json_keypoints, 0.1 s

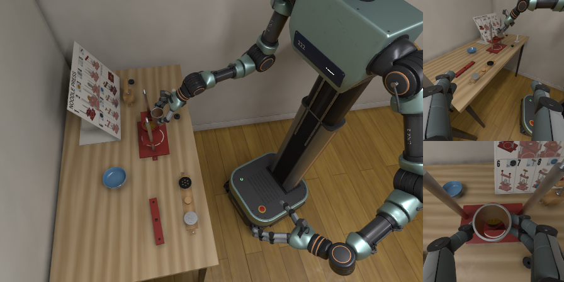R 574 -321 172, 65 -23 -73, -32 -95 1, 49, tips 0 -34 145, 12 31 146, -12 32 146. L 445 302 254, 29 -86 -41, -96 -27 -11, 126, tips 0 75 145, 12 -74 147, -12 -74 147. Base. Camera 792 426 1152, -31 -45 -84, -87 50 5
{"right": {"points": [496.0, -294.0, 259.1, 584.7, -288.9, 171.5, 562.9, -353.9, 172.5], "thumb": [0.0, -34.3, 145.3], "index": [11.5, 31.0, 145.9], "middle": [-11.5, 31.6, 146.0]}, "left": {"points": [409.8, 405.1, 304.0, 375.0, 281.8, 246.2, 514.7, 321.3, 262.8], "thumb": [0.0, 75.1, 145.4], "index": [11.5, -74.1, 146.5], "middle": [-11.5, -74.1, 146.5]}, "base": [0.0, 0.0, 0.000]}

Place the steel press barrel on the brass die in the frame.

{"right": {"points": [512.1, -300.7, 259.2, 598.1, -301.0, 171.3, 581.0, -351.9, 171.2], "thumb": [0.0, -11.6, 139.3], "index": [11.5, 13.3, 141.5], "middle": [-11.5, 13.2, 141.8]}, "left": {"points": [409.4, 405.1, 304.1, 374.7, 281.9, 246.2, 514.3, 321.4, 262.8]}}
